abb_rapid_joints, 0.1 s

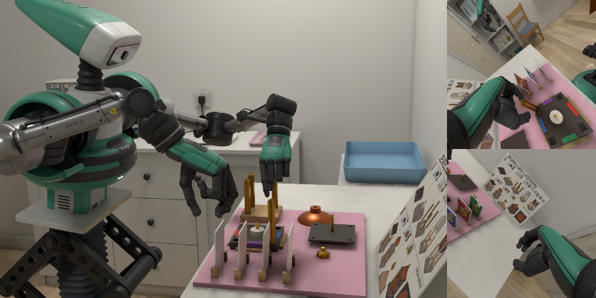R joints 76 95 -51 122 92 -68 14, 441 -346 263, 0 0 -100, 97 26 0, 24, tips 15 27 124, 23 66 125, 6 66 125, -10 40 66, -22 39 60. L joints 67 38 -50 98 94 -82 -39, 478 65 168, -3 -3 -100, 0 100 -3, 19, tips 15 -23 124, 15 -71 126, 6 -43 68, -10 -41 61, -21 -40 55. Torso joints 240. Base. Camera 700 -1192 585, -25 94 -24, 97 25 -4
T_ROB_R: MoveAbsJ [75.8,94.9,-51.0,121.6,92.3,-67.9,14.4], vmax, fine, tool0;
T_ROB_R: g_MoveTo 23.7;
T_ROB_R: Set_thumb [15.1,27.3,124.3];
T_ROB_R: Set_index [23.4,66.1,124.9];
T_ROB_R: Set_middle [6.0,65.9,125.4];
T_ROB_R: Set_ring [-10.0,39.8,66.5];
T_ROB_R: Set_little [-21.5,39.4,60.0];
T_ROB_L: MoveAbsJ [67.2,38.3,-50.5,98.1,94.2,-82.3,-38.9], vmax, fine, tool0;
T_ROB_L: g_MoveTo 18.6;
T_ROB_L: Set_thumb [15.1,-23.3,124.2];
T_ROB_L: Set_index [15.1,-70.5,125.7];
T_ROB_L: Set_middle [6.3,-43.3,68.0];
T_ROB_L: Set_ring [-9.6,-40.7,61.0];
T_ROB_L: Set_little [-21.1,-39.9,54.6];
Set_torso [240.1];
Set_base [0.0,0.0,0.0];

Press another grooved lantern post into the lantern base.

T_ROB_R: g_MoveTo 24.2;
T_ROB_R: Set_thumb [15.1,27.4,124.3];
T_ROB_R: Set_index [23.9,66.6,124.7];
T_ROB_R: Set_middle [6.0,66.1,125.5];
T_ROB_R: Set_ring [-10.0,39.8,66.6];
T_ROB_R: Set_little [-21.3,39.4,60.1];
T_ROB_L: MoveAbsJ [64.1,46.7,-46.5,104.7,98.2,-84.0,-39.9], vmax, fine, tool0;
T_ROB_L: g_MoveTo 19.7;
T_ROB_L: Set_thumb [15.2,-22.4,124.2];
T_ROB_L: Set_index [15.2,-70.7,125.7];
T_ROB_L: Set_middle [6.3,-43.3,73.0];
T_ROB_L: Set_ring [-9.6,-40.7,63.0];
T_ROB_L: Set_little [-21.1,-37.9,57.6];
Set_base [-0.2,0.1,0.0];
